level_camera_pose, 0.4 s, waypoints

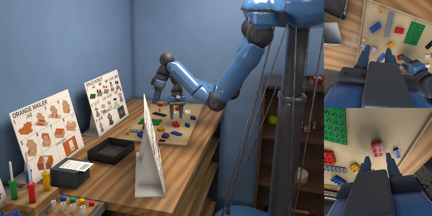R 84 635 1988, 0 100 -1, 97 0 23, 44. L -31 489 1808, -26 96 13, 16 -9 98, 44. Base. Camera 706, 0 28 96, 100 0 0
R521659747500600499597500523044 L492622702474596513516491598044 B500500500

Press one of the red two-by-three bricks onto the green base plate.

R521658749500600500597500523044
